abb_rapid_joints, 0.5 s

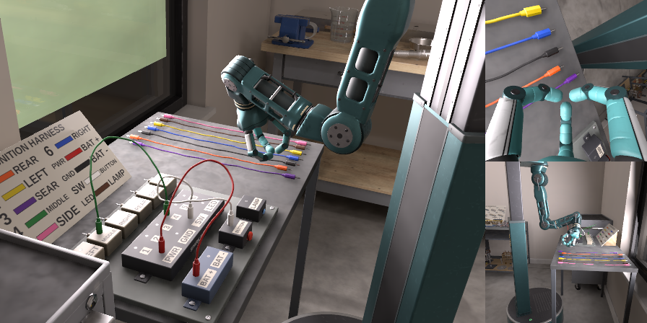R joints 32 1 112 -36 -107 -157, 224 -187 856, -50 16 -85, -15 95 27, 14, tips 0 -15 136, 13 7 137, -14 8 137. Torso joints 711. Base. Camera 434 888 1397, -11 -88 -46, -99 9 6
MoveAbsJ [32.3,0.5,112.0,-36.2,-107.0,-157.4], vmax, fine, tool0;
g_MoveTo 13.7;
Set_thumb [0.0,-15.2,136.1];
Set_index [12.7,7.3,136.7];
Set_middle [-13.5,7.8,136.6];
Set_torso [710.9];
Set_base [0.0,0.0,0.0];

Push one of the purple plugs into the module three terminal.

MoveAbsJ [34.7,1.6,101.3,-35.6,-102.6,-146.3], vmax, fine, tool0;
g_MoveTo 13.8;
Set_thumb [0.0,-15.1,136.1];
Set_index [12.8,7.3,136.6];
Set_middle [-13.7,7.6,136.6];
Set_base [0.1,0.0,0.0];
